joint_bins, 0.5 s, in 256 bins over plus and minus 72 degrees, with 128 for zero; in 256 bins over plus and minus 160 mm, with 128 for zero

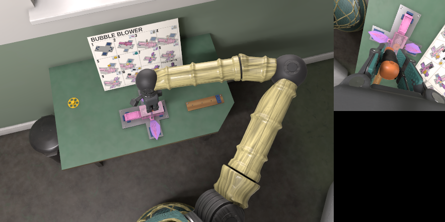R joints 127 65 54 127 101 80 -15, 572 -309 951, 0 0 -100, 95 -32 0, 30. Torso joints 580. Base. Camera 155 -78 2141, 28 -21 -94, -61 -79 0

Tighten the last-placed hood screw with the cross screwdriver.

124 128 132 127 127 130 31 46 128 128 128 128
